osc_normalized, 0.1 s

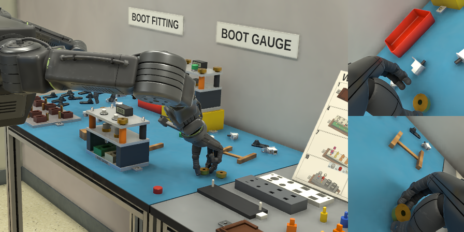R 532 -251 13, 0 0 -100, 99 11 0, 24, tips 13 20 105, 21 55 106, 5 56 105, -8 33 55, -18 33 50. L 585 425 43, 0 0 -100, -100 -3 0, 42, tips 12 -12 104, 19 -66 105, 5 -67 105, -8 -34 55, -18 -33 50. Base. Camera -338 -1383 549, 54 80 -27, 83 -55 4

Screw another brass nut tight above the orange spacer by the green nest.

[0.000, 0.000, 0.000, 0.000, 0.000, 0.000, 0.77, 0.005, 0.052, -0.011, 0.000, 0.000, 0.000, 0.000, -0.025, -0.004, 0.000, 0.000, 0.000, 0.000, 0.000, 0.000, 0.000, 0.000, 0.000, 0.000, 0.000, 0.000, -0.04, 0.000, 0.000, 0.000, 0.000, 0.000, 0.000, 0.000, 0.000, 0.000, 0.000, 0.000, 0.000, 0.000, 0.000, 0.000, 0.000, 0.000, 0.000]
